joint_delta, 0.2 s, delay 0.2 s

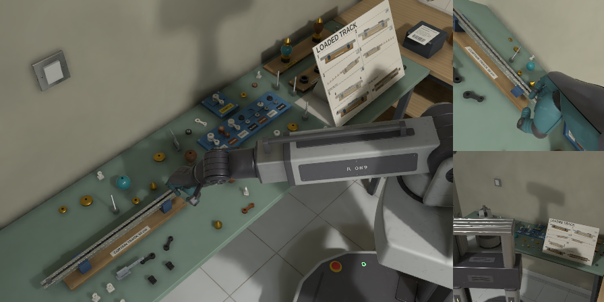R joints -19 77 47 -26 -48 43, 643 160 92, -1 -1 -100, 98 -21 -1, 7, tips 18 29 104, 18 66 105, 6 36 87, -9 31 78, -18 32 70. Torso joints 693. Base. Camera 213 867 1203, 26 -61 -74, -92 -39 0

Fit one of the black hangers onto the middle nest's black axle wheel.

R442464531511551475501t500501501i500500500m500500500r500499499l501500500 B500500500
